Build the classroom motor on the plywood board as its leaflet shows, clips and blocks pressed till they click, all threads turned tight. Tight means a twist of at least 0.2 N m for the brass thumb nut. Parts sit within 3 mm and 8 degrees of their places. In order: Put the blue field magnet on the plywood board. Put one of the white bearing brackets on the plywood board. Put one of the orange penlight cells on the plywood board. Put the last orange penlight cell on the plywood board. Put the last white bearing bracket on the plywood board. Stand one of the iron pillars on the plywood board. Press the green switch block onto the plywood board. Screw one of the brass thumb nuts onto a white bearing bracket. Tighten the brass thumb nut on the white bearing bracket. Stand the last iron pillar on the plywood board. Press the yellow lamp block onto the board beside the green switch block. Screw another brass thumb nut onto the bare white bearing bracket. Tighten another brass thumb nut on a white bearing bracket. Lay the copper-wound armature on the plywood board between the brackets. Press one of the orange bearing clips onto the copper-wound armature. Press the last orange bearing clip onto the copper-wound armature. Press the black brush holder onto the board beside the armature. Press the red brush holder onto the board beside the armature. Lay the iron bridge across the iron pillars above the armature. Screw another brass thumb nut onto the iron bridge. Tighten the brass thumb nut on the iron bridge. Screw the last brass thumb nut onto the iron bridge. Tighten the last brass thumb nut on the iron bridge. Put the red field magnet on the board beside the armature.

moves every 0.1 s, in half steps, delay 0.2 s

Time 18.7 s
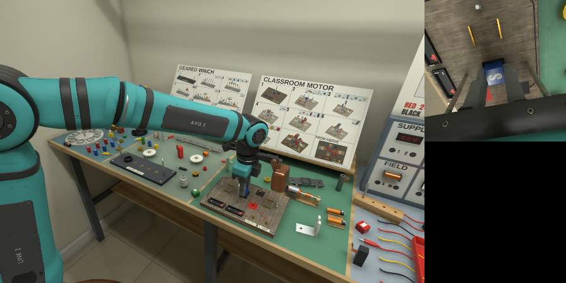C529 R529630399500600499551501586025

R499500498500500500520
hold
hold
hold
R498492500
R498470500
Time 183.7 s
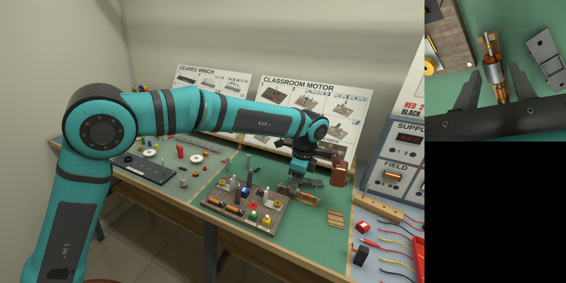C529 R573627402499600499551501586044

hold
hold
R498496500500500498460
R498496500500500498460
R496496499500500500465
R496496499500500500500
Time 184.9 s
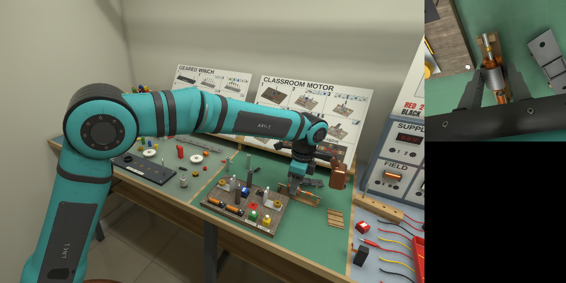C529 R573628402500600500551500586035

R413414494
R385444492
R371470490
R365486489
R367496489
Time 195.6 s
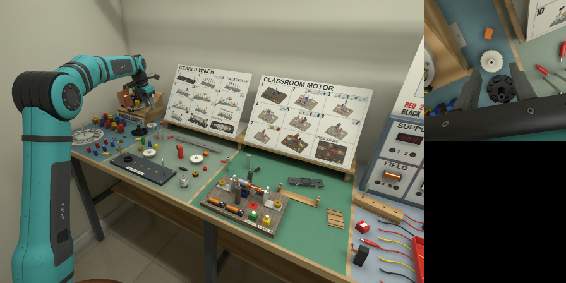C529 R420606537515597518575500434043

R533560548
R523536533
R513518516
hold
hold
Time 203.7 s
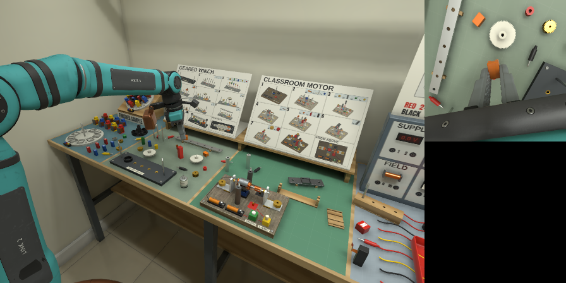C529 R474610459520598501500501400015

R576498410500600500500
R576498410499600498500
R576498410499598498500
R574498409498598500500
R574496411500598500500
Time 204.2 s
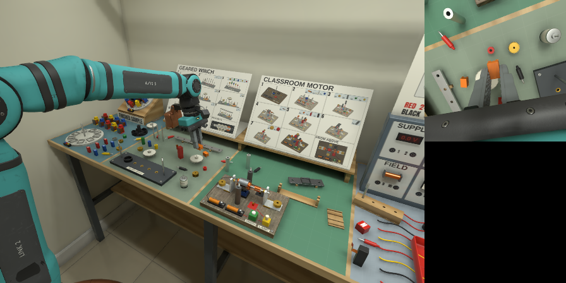C529 R490610440515598487435500424015

R574496411500600500500
R573496413498600500500
R573498413498598500500
R570502417498596500500
R568504420499592498500
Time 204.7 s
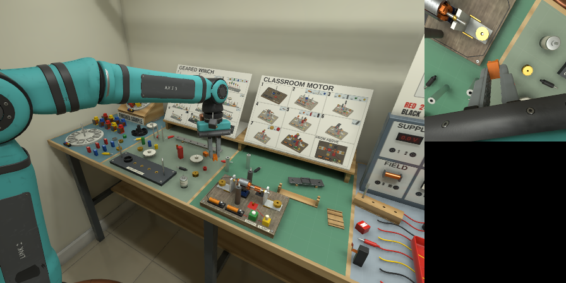C529 R505610422502598480401500486015

R556514434499576498500
R543522451498556500500
R524520471500532500500
R510512486
R501502494
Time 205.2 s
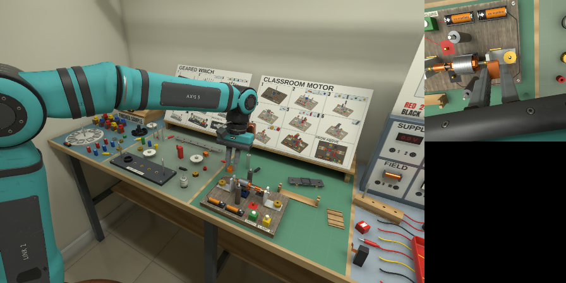C529 R519612407491598482411500545015

hold
hold
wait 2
R496496501
hold
hold
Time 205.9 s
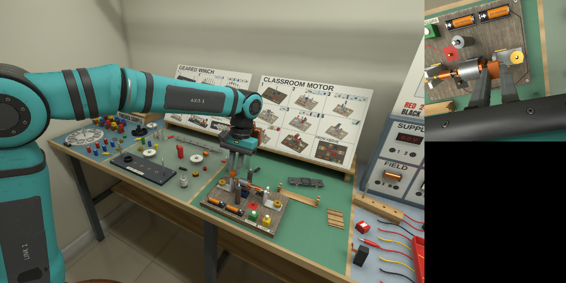C529 R520614406489598482414500550015

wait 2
R498500500
R498504500
R498512500
R496518499
R496522499
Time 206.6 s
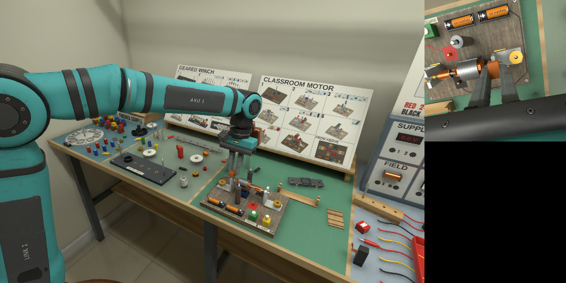C529 R520614406489598482414500550015

R497524497
R498524500
R498526500
R498528500500500500500
hold
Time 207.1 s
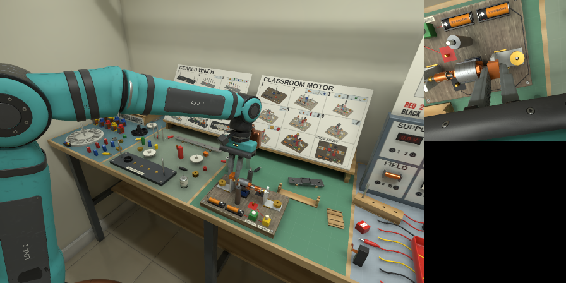C529 R520617406490598482414500550015

hold
R498508500
R496494499
R496490499
hold
hold
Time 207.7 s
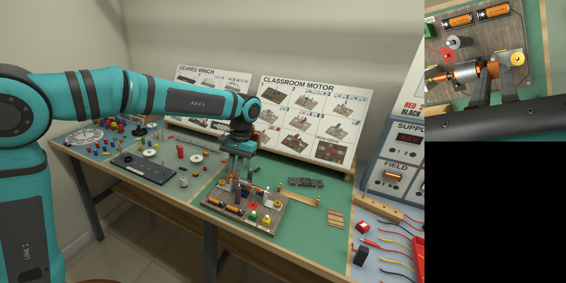C529 R520617406490598482414500550015

hold
R496490499500500500510
R496490499500500500509
hold
R498496500
hold
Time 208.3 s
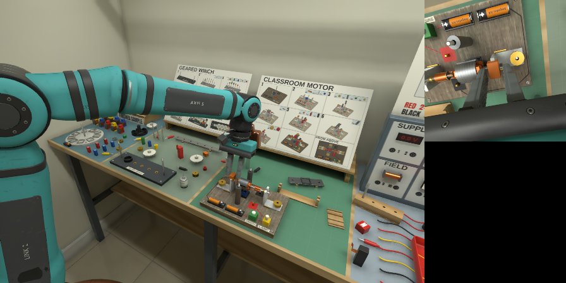C529 R520617406490598482414500550024

hold
hold
R497470503
R492446515502494500500
R478436546504476499500
R463448581507452496500
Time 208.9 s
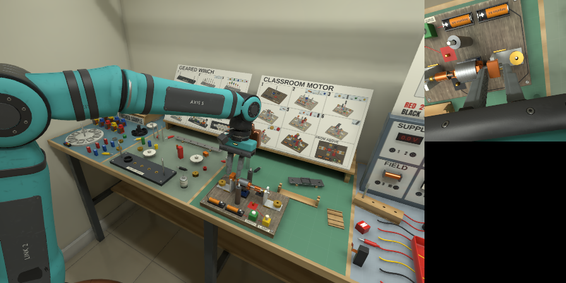C529 R520616406490598482414500550024

R451468611509434496500
R445484627513426497500
R442494632515424500500
R442498634515424500500
R439500635514422501500
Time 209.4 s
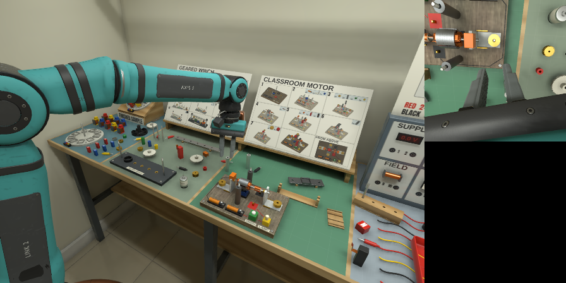C529 R513607422497599484402500521024

R439504635514422501500
R440516633516422504500
R442528626513424505500
R450550607513434507500
R461570583509446506500
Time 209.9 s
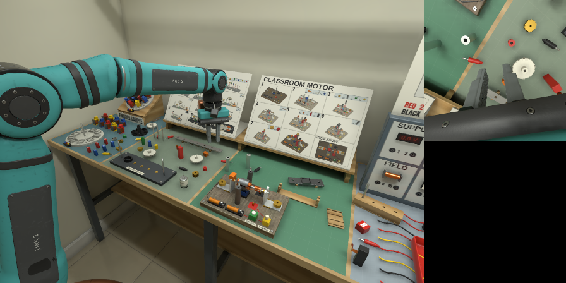C529 R502608450502600494406500466024

R474576553507466504500
R485570527
R491546510
hold
hold
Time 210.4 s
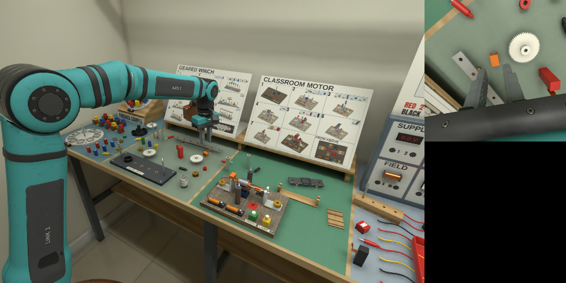C529 R495620467500600500423500436024

hold
R498498500
hold
R498508500500502500500
R500526500500506500500
R500542502500508500500
R500548502
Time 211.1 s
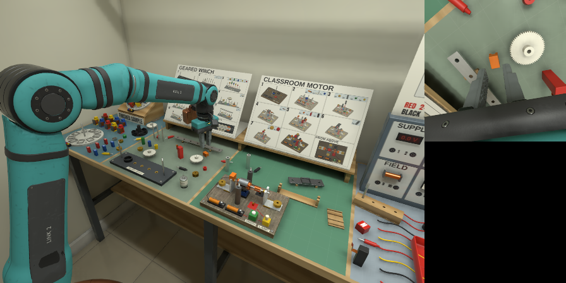C529 R494624467500600500423500436024

R498544500500504500500
R499536498
R499524498
hold
hold
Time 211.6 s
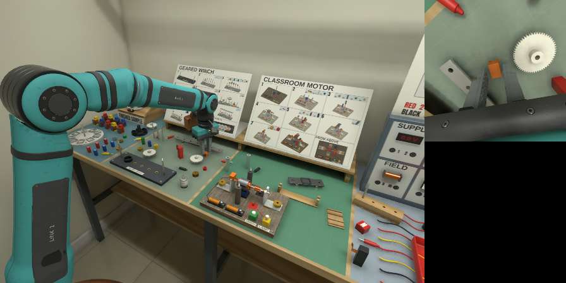C529 R494633467500600500421500439024

R498498500
hold
R498498500
R498498500500500500476
hold
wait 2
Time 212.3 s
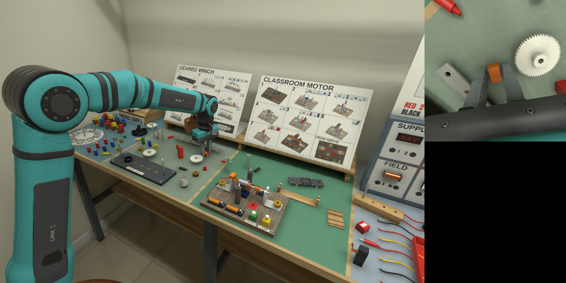C529 R494635467500600500421500439018

R499492498
R499470498
R499440498
R499406496
R503386488500502500500
R516382471500512500500
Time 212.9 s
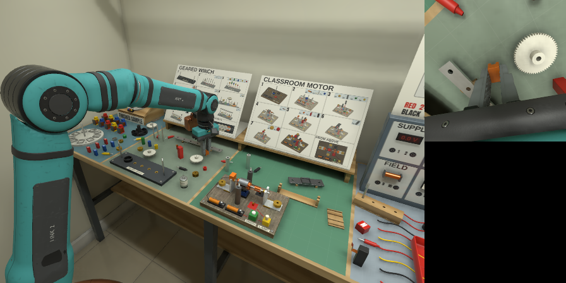C529 R495631467500600500421500439015

R532390448500522500500
R548414425500534500500
R558440407500542500500
R565466397498546500500
R569480391499548498500
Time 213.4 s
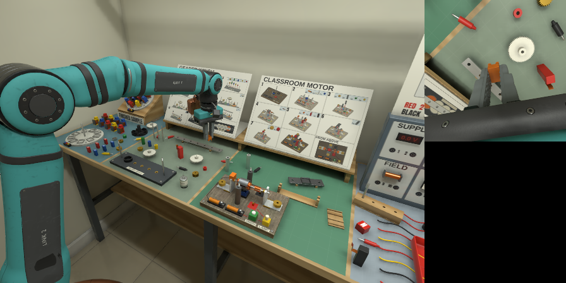C529 R499610460500600501415500447015

R569490390499548498500
R570496388498548500500
R570498388498548500500
R572498388498548500500
R572498388499548498500
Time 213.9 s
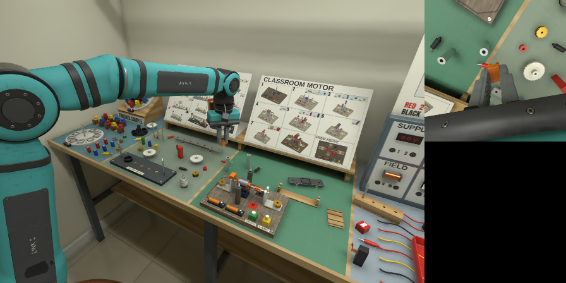C529 R513605439500600501402500478015

R572498388500548498500
R570498388500548498500
R569498390498548500500
R571498390498548500500
R571502392498548500500
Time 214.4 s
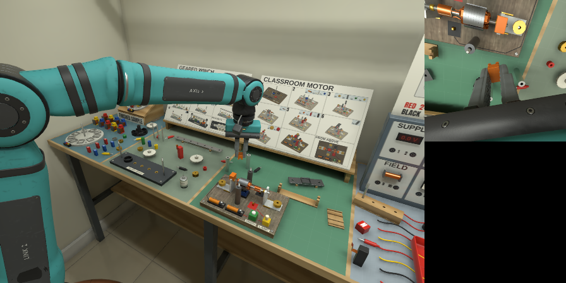C529 R528605416500600501401500513015

R565512399499546498500
R556526409499540498500
R539540434499528498500
R525548459498516500500
R511536480
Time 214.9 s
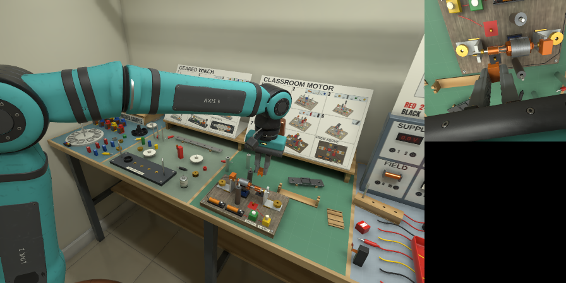C529 R541606396500600501409499542015

R504520493
hold
hold
hold
R498500500
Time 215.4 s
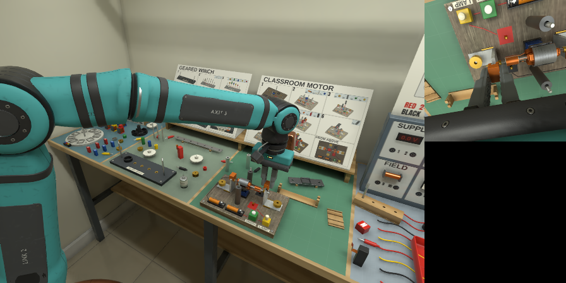C529 R545614389500600500414500551015

R498504500
R498510500
R498518500
R498522500
R498524500
R498522500
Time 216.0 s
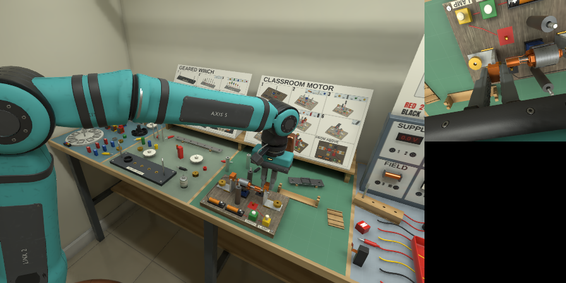C529 R545615389500600499414500551015

R498524500
hold
hold
hold
R496506499
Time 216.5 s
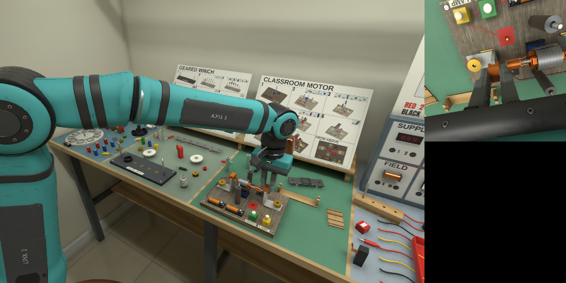C529 R545618390500600500414500551015

R496494499
R496490499
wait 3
R496490499502500500510
R496490499502500500509
hold
hold
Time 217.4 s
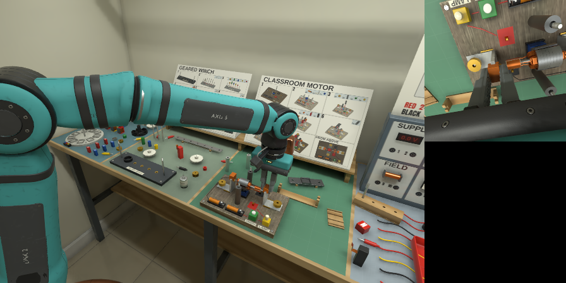C529 R545617390500600500414500551021

R500498498
hold
hold
hold
R501470494500502498508
R510446486500508498500
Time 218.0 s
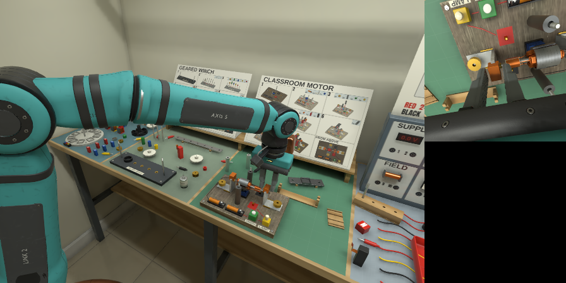C529 R545617390500600500414500551024

R535436461500532500500
R561448437500560500500
R587470415500582500500
R598486405500592500500
R602494400498596500500
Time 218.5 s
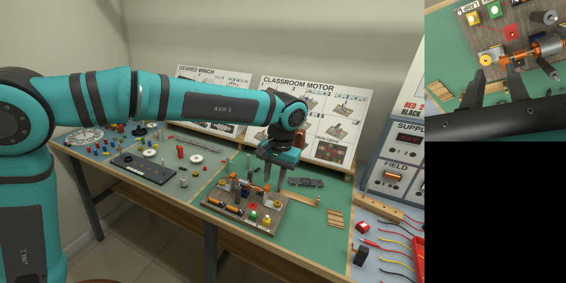C529 R550609385500600500422500563032

R602496398498596500500
R602498398498596500500
R602498398498596500500
R602498398498598500500
R600500399498596500500
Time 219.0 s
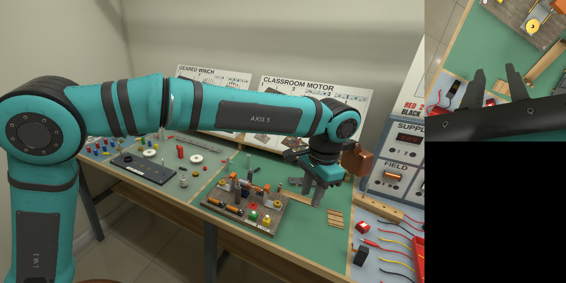C529 R571607365500600500478500598032

R594510406498590500500
R583522418499580498500
R560538441499558498500
R536546462499536498500
R515536481
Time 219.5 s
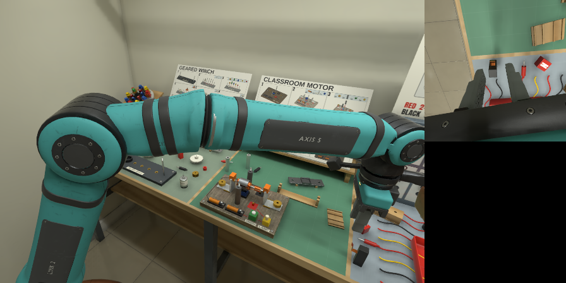C529 R591608345499600500543500590032

R504520491500506500500
hold
hold
hold
R500512498
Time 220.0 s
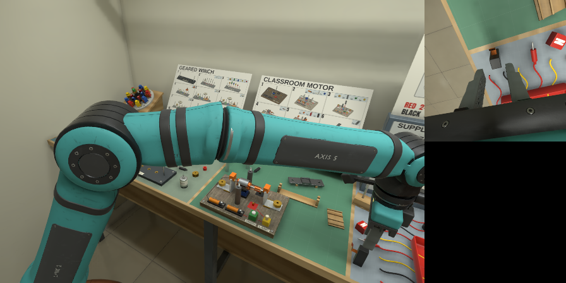C529 R596615340500600500557500582032

R500526498
R500546498
R498556500
R496556499
R498546500
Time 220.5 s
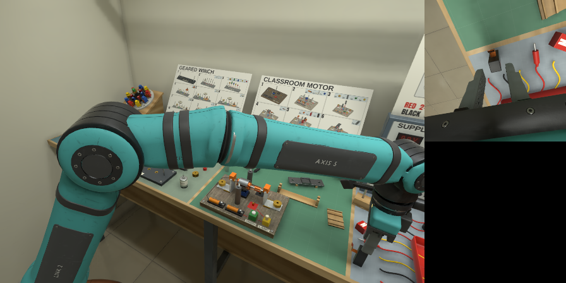C529 R596620340500600500557500582032

R498528500
hold
hold
hold
hold
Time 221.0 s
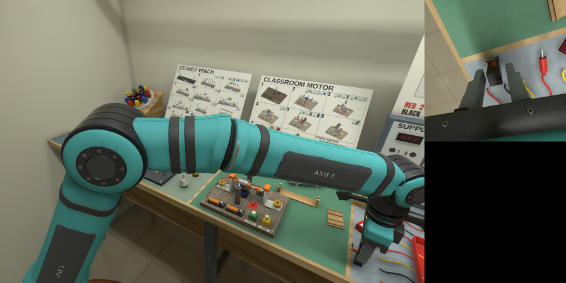C529 R596628340500600500557500582032

R499498498500500500468
hold
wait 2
R496480499
R496452499
R496416501
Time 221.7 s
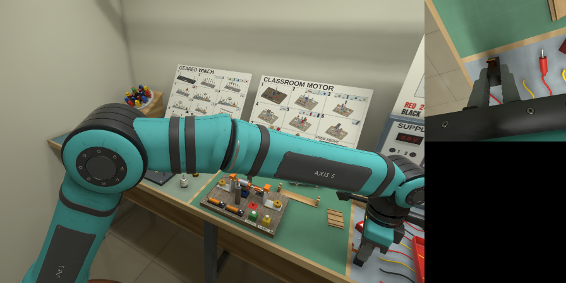C529 R596628340500600500557500582017

R493386504
R483372516500490500500
R466370535500472500500
R444386558500452500500
R425410578500434500500
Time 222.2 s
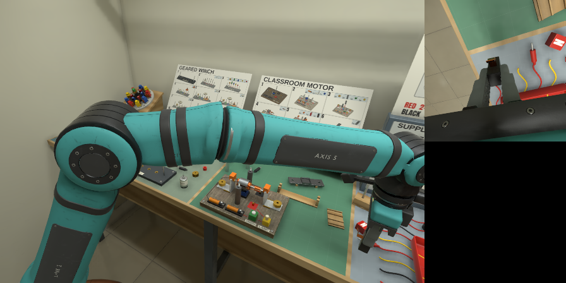C529 R595612341500600500556500583017

R413438593500422500500
R404462602500416500500
R401480607502416500500
R398490608502416500500
R398494608502416500500
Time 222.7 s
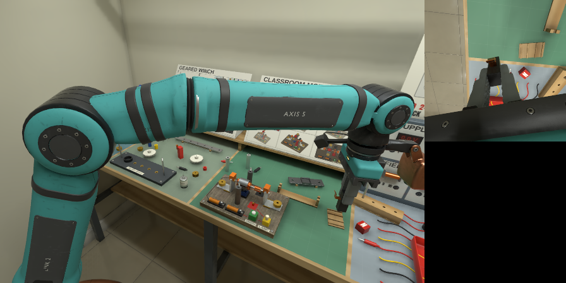C529 R581595357500600499514501599017

R398496608502414500500
R398502608502414500500
R398508608502414500500
R404526604502414500500
R410552597502414500500
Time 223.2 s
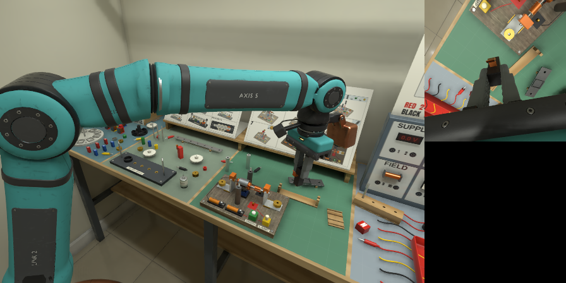C529 R561594380501600499455501589017

R427578577501430502500
R449596553501456502500
R472600528
R487590511
R493566502
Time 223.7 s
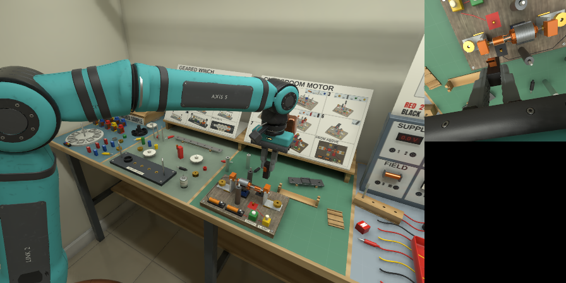C529 R545605398500600500415500553017

R496536499
hold
hold
R498498500
hold
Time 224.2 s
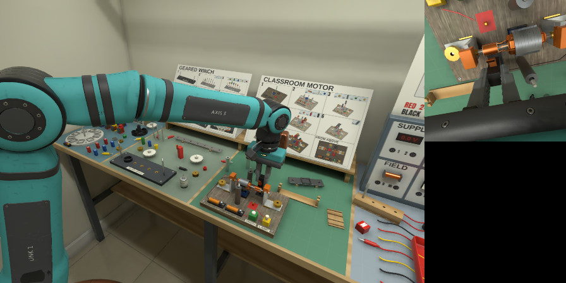C529 R543619400500600500414500551017

hold
R498500500
R498502500
R498510500
R498516500
R498522500
R498524500
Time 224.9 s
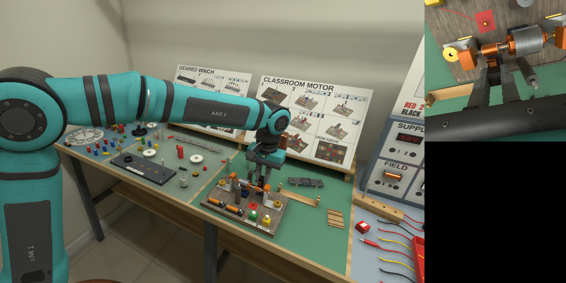C529 R543620400500600500414500551017

R499526498
R499528498
R499526498500500500500
R498516500
R498506500
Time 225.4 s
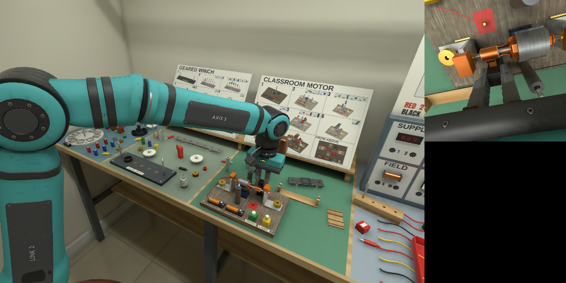C529 R543624400500600500414500551017

R498498500
R496496499
hold
hold
hold
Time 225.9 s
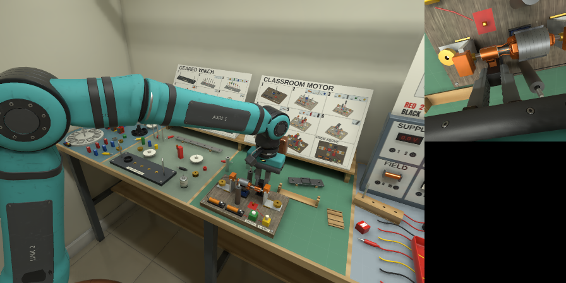C529 R543624400500600500414500551017

hold
R499496498500500500515
hold
hold
hold
R498482500
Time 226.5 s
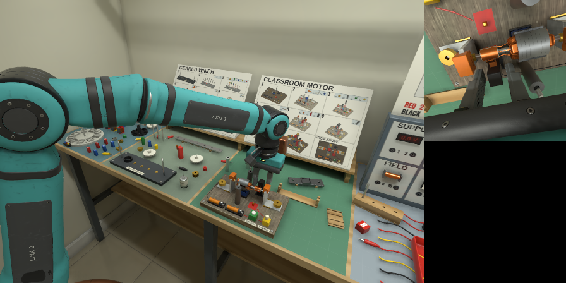C529 R543623400500600500414500551032

R498456500
R493426502500498500500
R483400508500496500500
R463398526500486500500
R436416548500472500500
R415444567500462500500
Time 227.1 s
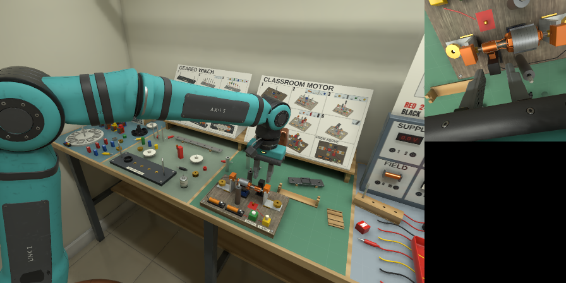C529 R543614401500600500414500550032

R402468576500456500500
R395486581500454500500
R391494582500452500500
R390498584502452500500
R390498584501452502500
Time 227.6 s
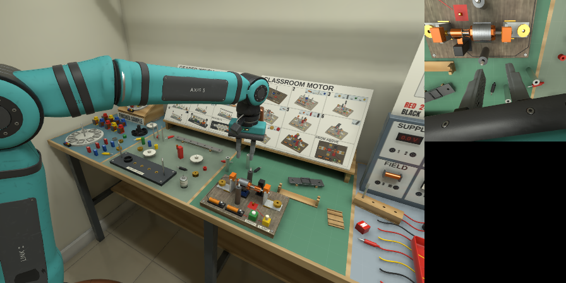C529 R527603413501600500404501527032

R390498584501452502500
R390498584500452502500
R392498586500454500500
R392498586502454500500
R390498584502454500500
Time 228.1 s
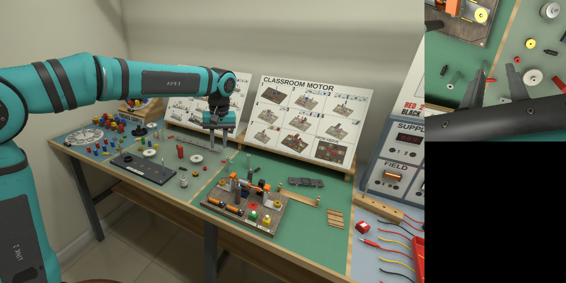C529 R505603431500600500400500493032

R390498584501452502500
R390502584501452502500
R392508584501452502500
R400522576502456500500
R415540565500460500500
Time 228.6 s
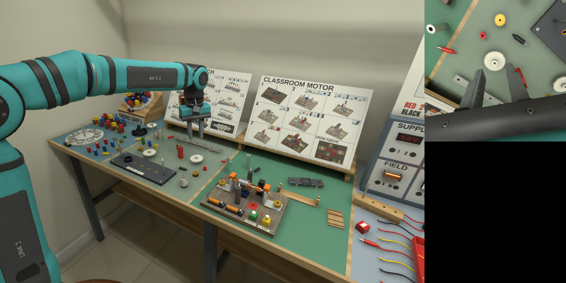C529 R483603449501600500408500461032

R437556546500470500500
R462562530
R480552514501492502500
hold
hold
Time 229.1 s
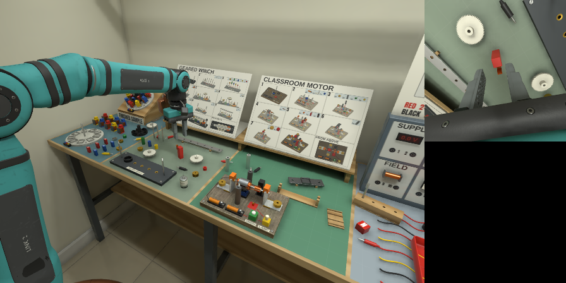C529 R468611462501600500421500439032

hold
hold
R498512500500502500500
R498528501
R498548501
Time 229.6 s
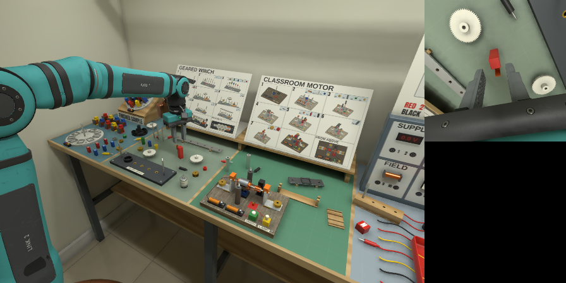C529 R467615462500600500422500437032

R498558500500502500500
R500556498
R500548498
R499530498
R498514500
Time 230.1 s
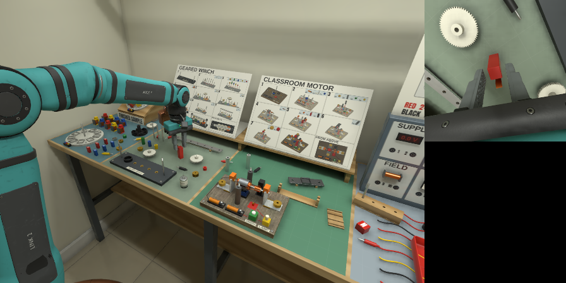C529 R467625463500600500421500439032

hold
hold
hold
R499496498500500500468
hold
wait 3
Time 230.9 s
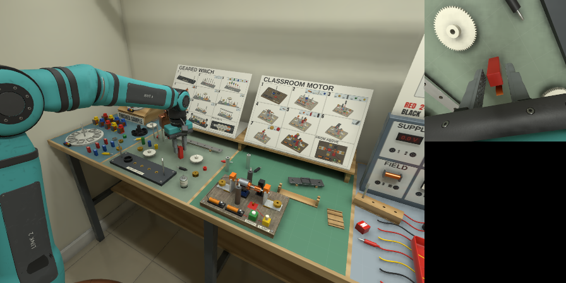C529 R467628463500600500421500439032

hold
R498494500
R498470500
R499440498
R501404494
